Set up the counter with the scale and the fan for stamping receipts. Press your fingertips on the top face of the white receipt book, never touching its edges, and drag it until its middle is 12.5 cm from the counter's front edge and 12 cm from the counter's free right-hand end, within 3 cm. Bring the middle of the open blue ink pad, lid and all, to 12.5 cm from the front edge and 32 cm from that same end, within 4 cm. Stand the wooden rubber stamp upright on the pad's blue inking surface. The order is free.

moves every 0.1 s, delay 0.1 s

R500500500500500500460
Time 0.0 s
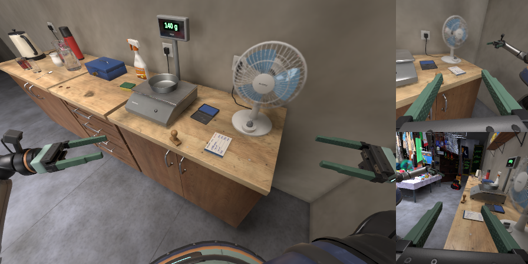C546 R581581312407507537537498593080e607598229 L430588318593507537537476410080e397604232

R493504503498502498460
R483511509496505496460
R473519514494508494460
R466524519492510492460
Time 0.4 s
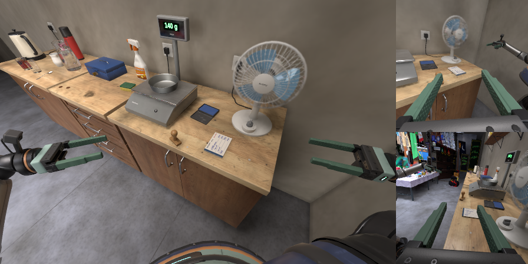C546 R576585314410512541541500591058e606598227 L430588318593507537537476410080e397604232

R464525521491511490500
R464526523490511490500
R465526526490512490500
R466526527490512490500
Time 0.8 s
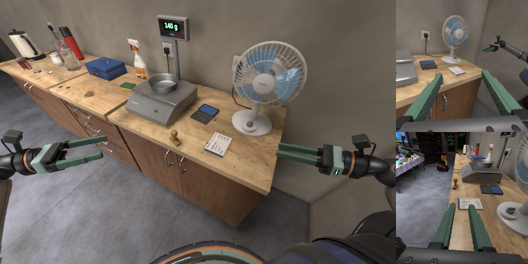C546 R562594322418528550554504584026e606598225 L430588318593507537537476410080e397604232

R468525527491512490500
R468525529491512490500e520490538
R469524530491511490500e515495551
R470524532491511490500e505502560
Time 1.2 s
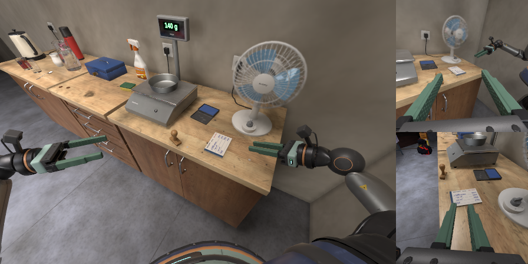C546 R546607336436549558570507571022e613593235 L430588318593507537537476410080e397604232

R473523532491512490500e493510562
R475522532491512490500e480517561
R477522531491512491500
R476522531491512491500
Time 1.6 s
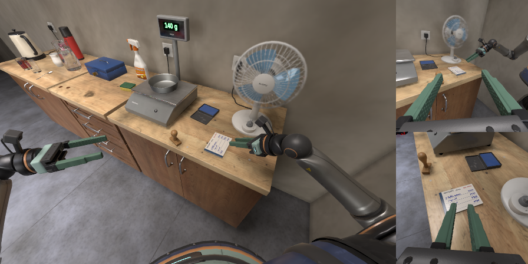C546 R533616349453565560581505558022e610597261 L430588318593507537537476410080e397604232

R477520528492511491500
R480515522494508493500
R487510513496505495500
R495505506
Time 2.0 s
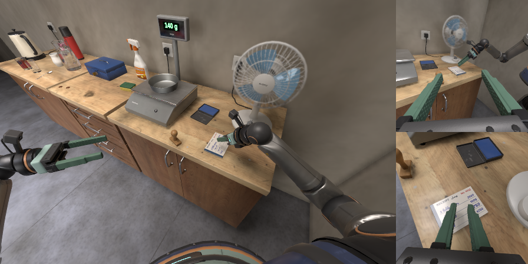C546 R524624360469576558589501546022e593605280 L430588318593507537537475410080e397604232

hold
hold
hold
hold
R499510500
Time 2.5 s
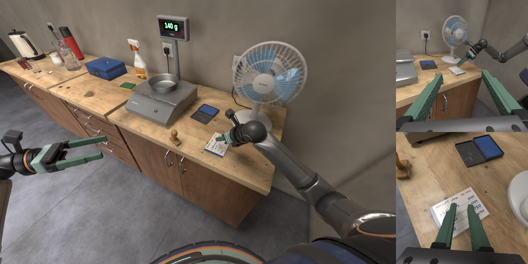C546 R523625361471576558589500545022e590606283 L430588318593507537537476410080e397604232

R497520500
R497523500
R499518500
R507510497
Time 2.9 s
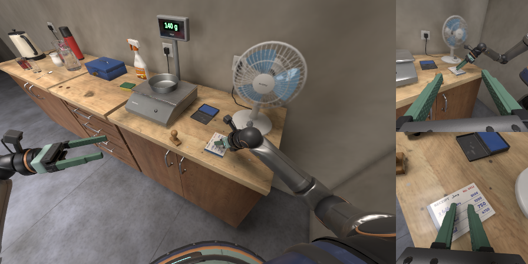C546 R522631361471576558589500545022e589607280 L430588318593507537537476410080e397604232

R516505492
R527505488
R534506485
R538506484
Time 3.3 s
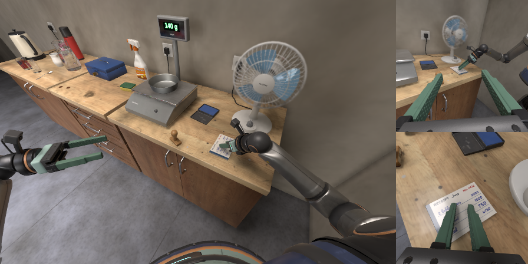C546 R530633358470575559589500545022e596606276 L430588318593507537537476410080e397604232

R538505483
R538505483
R535505484
R529505486
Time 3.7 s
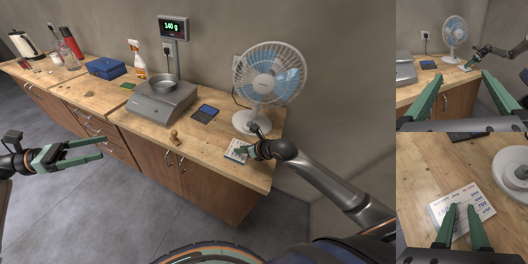C546 R545633351470575559589500545022e610597265 L430588318593507537537476410080e397604232

R522505490
R514505494
hold
hold
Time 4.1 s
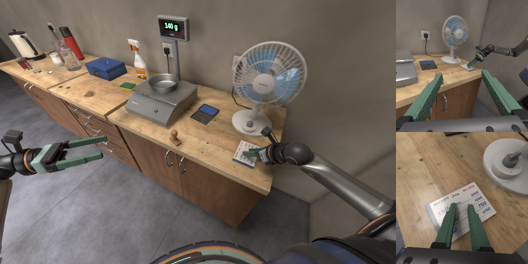C546 R553633348470575559589500545022e616591258 L430588318593507537537476410080e397604232

hold
R501492500
R498481504498501499500
R487477518499502500500
R477484530500502500500
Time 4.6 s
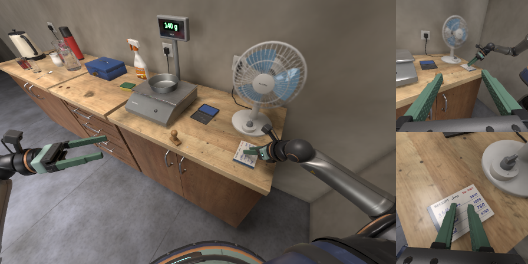C546 R553630348471576558589500545022e616590260 L430588318593507537537476410080e397604232

R472490537500502500500
R471493538500502500500
R470494538
R469495538501501500500
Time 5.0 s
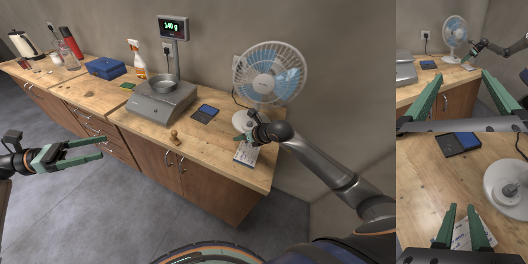C546 R541624363473577558591500542022e605596278 L430588318593507537537476410080e397604232

R469497539501502500500
R469499539500502500500
R470500539500502500500
R470502539501502500500
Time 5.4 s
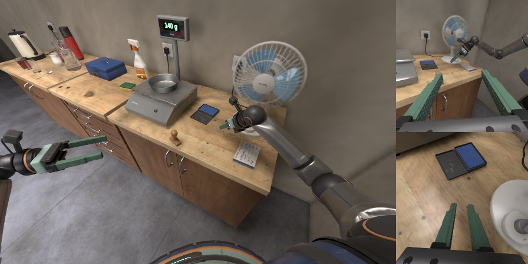C546 R527623380474577558592500540022e587599294 L430588318593507537537476410080e397604232

R470504539501502500500
R471505538501502500500
R471506537501502501500e463483523
R474506534e468478522
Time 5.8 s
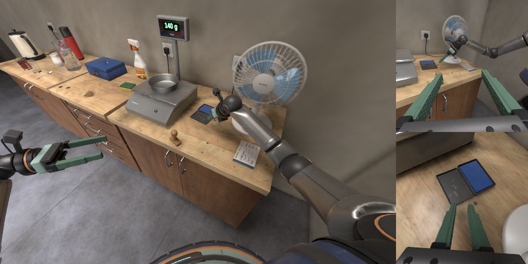C546 R513624397477577559593499537022e569595306 L430588318593507537537476410080e397604232

R480504528501502501500e474477519
R485503522e479479514
R493502512e489488507
hold
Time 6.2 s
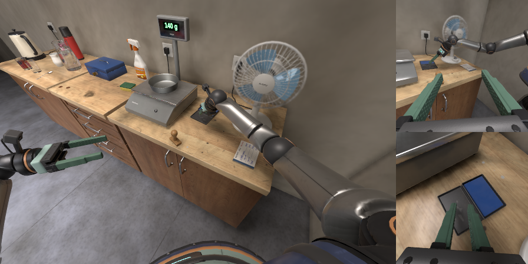C546 R503626409477577560593500536022e557586314 L430588318593507537537476410080e397604232

R500501500500500500500
hold
hold
R500511500
R499521500
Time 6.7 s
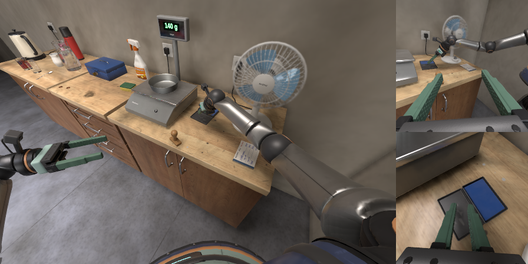C546 R503627410477577560593500536022e555585314 L430588318593507537537476410080e397604232

R498523500
R498518499
R499510490
R500508478
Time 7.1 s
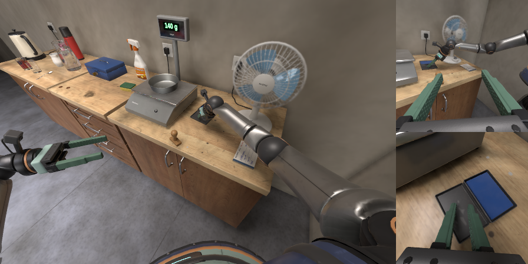C546 R502634411477576561593500535022e553586313 L430588318593507537537476410080e397604232

R502508468
R502509459
R502509455
R502509455
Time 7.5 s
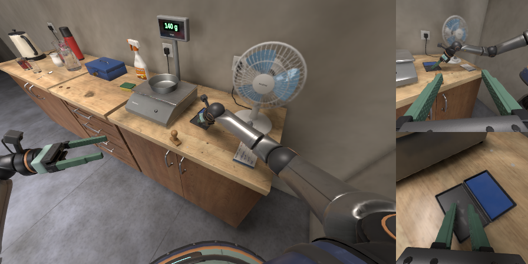C546 R502634401477575562594500535022e563594308 L430588318593507537537476410080e397604232

R502509455
R502509455
R502509454
R502509456
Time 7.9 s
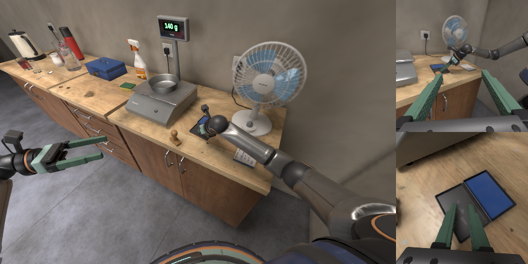C546 R503634380476575562594500535022e573600301 L430588318593507537537476410080e397604232

R502509463
R501509472
R501509483
hold
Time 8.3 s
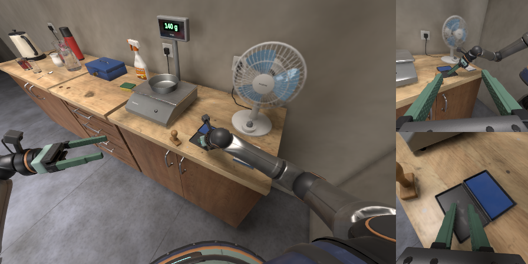C546 R503634366476575562594500535022e579603295 L430588318593507537537476410080e397604232

hold
R502509497
R502507497
R501495497499500499500
R497481498501500500534
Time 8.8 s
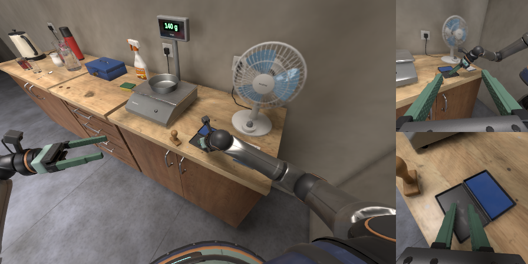C546 R503634364477575561594500535022e579603294 L430588318593507537537476410080e397604232

R487464500504501501500
R477458499505501501500e483489520
R470461499505501502500e482480528
R464466499505501502500e479473531
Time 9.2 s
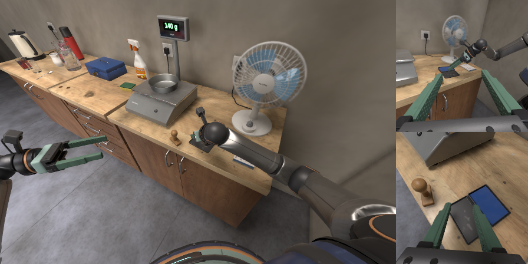C546 R496619363476571566594500534049e575601299 L430588318593507537537476410080e397604232

R459479498506501502500e477468531
R457492497506501502500e475466528
R464502498504501502500e477471521
R474506499503501502500e482479514
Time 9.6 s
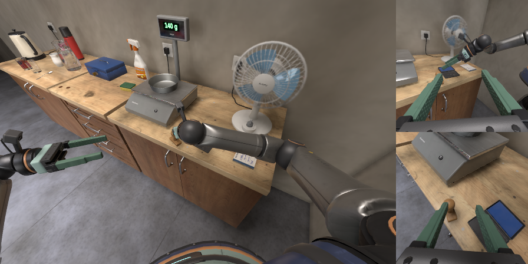C546 R478611362476565572595499533056e565588312 L430588318593507537537476410080e397604232

R486505499e490489507
hold
hold
hold
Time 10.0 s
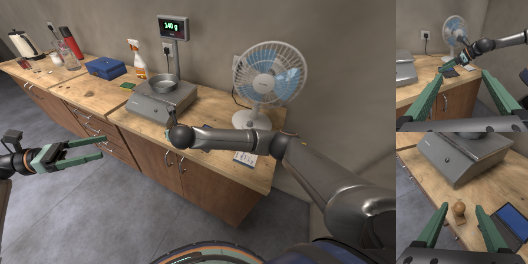C546 R473613361475563574595500532056e560582316 L430588318593507537537476410080e397604232

R498508505e499499501
R496516509e496497502
R495520512e494496502
R494521512e493496502
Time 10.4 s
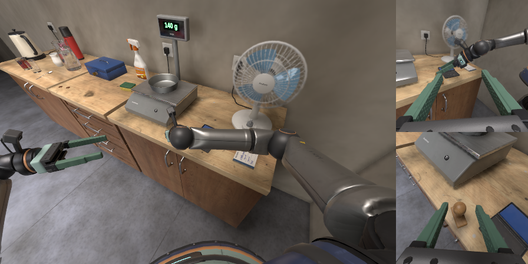C546 R472616364475563574595500532056e559581316 L430588318593507537537476410080e397604232

R494519510e493498501
R496513507e494499501
R498507504e497498501
Re499499500
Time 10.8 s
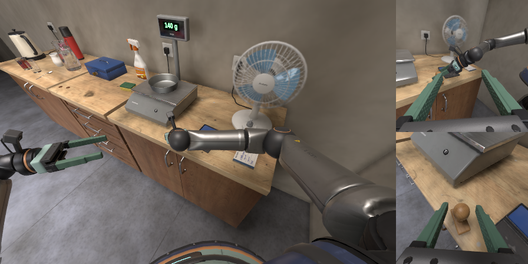C546 R470625368475563574595500532056e556580317 L430588318593507537537476410080e397604232

hold
R500500500500500500460
R500500500500500500460
R500500500500500500460
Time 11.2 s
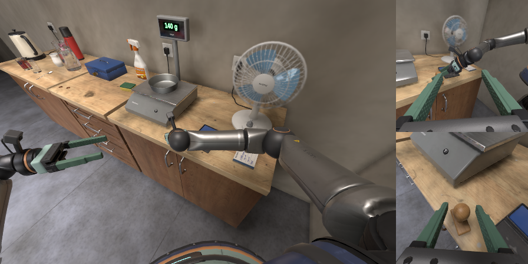C546 R470625368475563574595500532052e556580317 L430588318593507537537476410080e397604232

R500500500500500500460
R500500500500500500462
hold
hold
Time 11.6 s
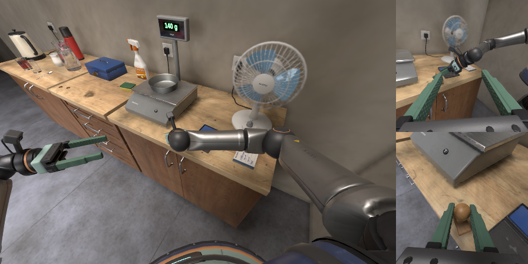C546 R470625368475563574595500532030e556580317 L430588318593507537537476410080e397604232

hold
R501487500500498500500
R504474501500496500500
R518471506500495500500
R532477510500494500500
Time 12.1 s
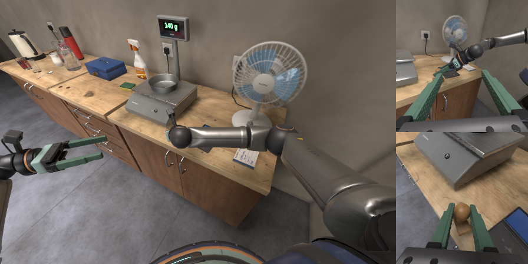C546 R470620368473563573594500535030e558577318 L430588318593507537537476410080e397604232

R542486514500494500500
R545495515500494500500
R547498515500494500500
R547498515500494500500e545486485
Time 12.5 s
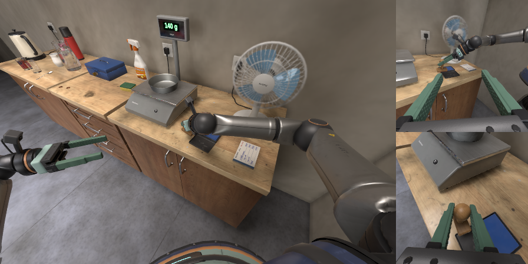C546 R487613374467563570590500543030e577572316 L430588318593507537537476410080e397604232

R547499514500495500500e540484484
R543502513500495500500
R529510509500495500500
R514517505499496500500
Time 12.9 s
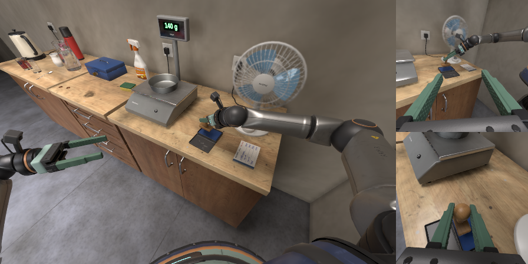C546 R507613381461563567586500551030e595566309 L430588318593507537537476410080e397604232

R505512502
hold
hold
hold
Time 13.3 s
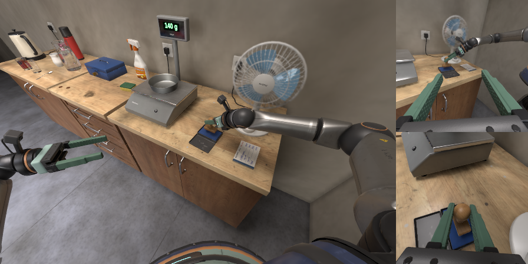C546 R511618382458563565584500554030e597567307 L430588318593507537537476410080e397604232

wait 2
R499505499
R499511498501499500500
R500513498
R500510499500499500500
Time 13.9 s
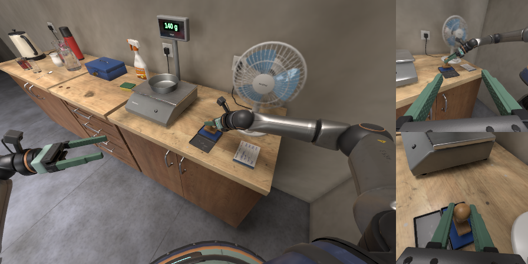C546 R510619382458563565584500554030e597568307 L430588318593507537537476410080e397604232

hold
R500504499
hold
hold
R500504499499500500516
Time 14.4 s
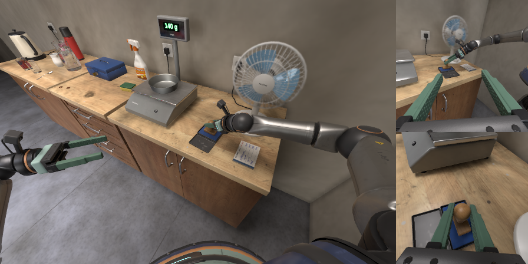C546 R510622381457562566584500555030e597569307 L430588318593507537537476410080e397604232

hold
hold
hold
R501494497500500500534
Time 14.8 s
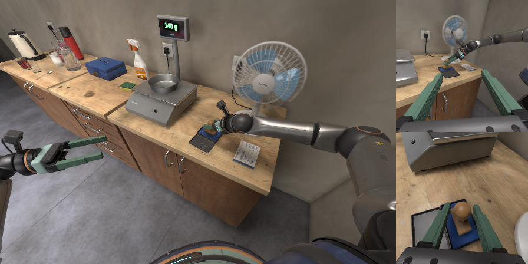C546 R510623381458563565584500555046e597569307 L430588318593507537537475410080e397604232

R505484492
R509472487
R512463482
R513459479e520477488
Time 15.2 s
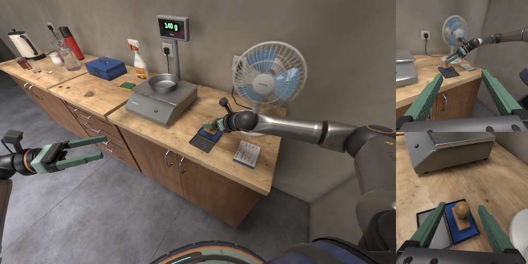C546 R513616378457563565584500555072e600566305 L430588318593507537537476410080e397604232

R513457479
R512462481
R509471485
R505481491
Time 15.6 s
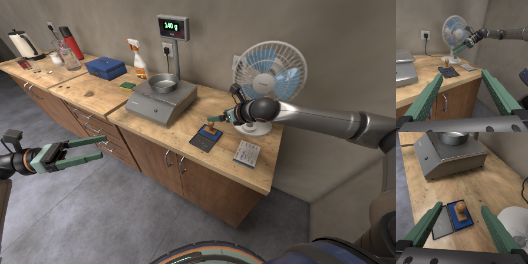C546 R518598369458563565584500555080e609558299 L430588318593507537537476410080e397604232

R502492496
hold
hold
hold
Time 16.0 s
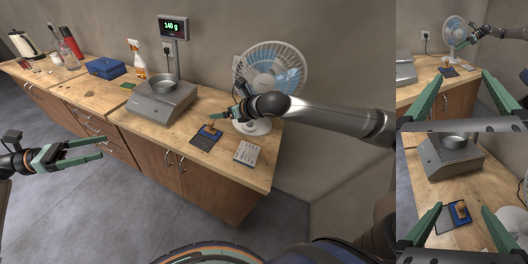C546 R520593366458563565584500555080e611556297 L430588318593507537537476410080e397604232

hold
hold
hold
hold
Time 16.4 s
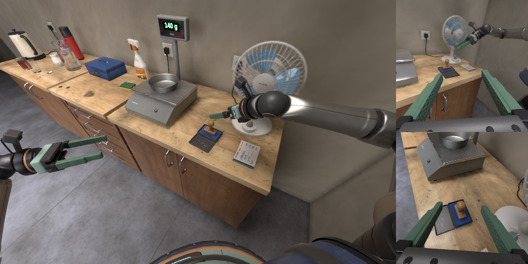C546 R520593366458563565584500555080e611556297 L430588318593507537537476410080e397604232

hold
hold
hold
hold
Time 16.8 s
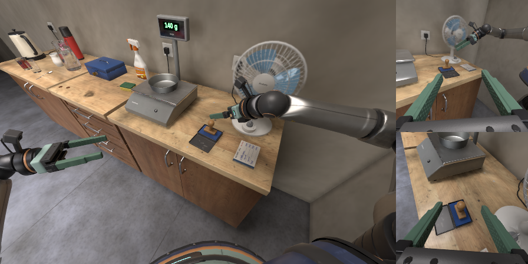C546 R520593366458563565584500555080e611556297 L430588318593507537537476410080e397604232

done
